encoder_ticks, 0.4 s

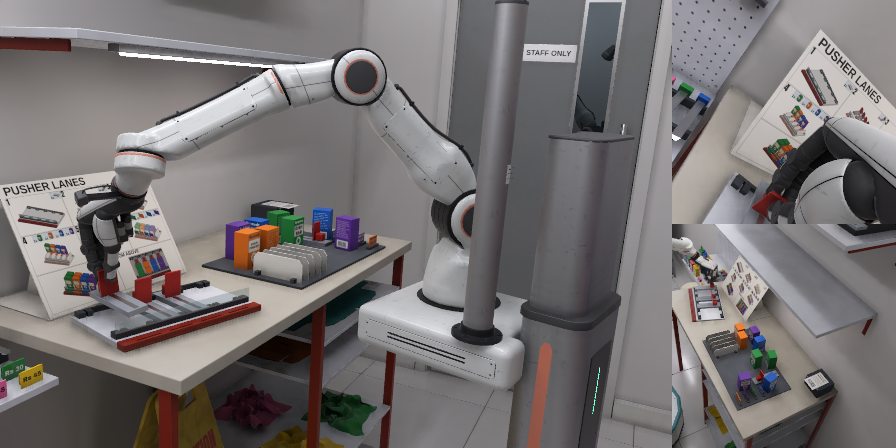R joints -50 37 81 -64 59 62, 608 470 115, 5 -13 -99, 100 -3 6, 0, tips 21 56 176, 34 76 178, 10 76 178, -14 61 79, -31 60 72. Torso joints 541. Base. Camera -509 1142 513, 61 -76 -22, -78 -63 5
1474,2473,2965,1325,2720,2755,0,21,56,176,34,76,178,10,76,178,-14,61,79,-31,60,72,541,0,0,2048

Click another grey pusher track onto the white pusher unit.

1476,2475,2971,1326,2708,2766,0,24,80,167,31,65,174,8,64,172,-14,62,79,-31,60,72,541,0,0,2048
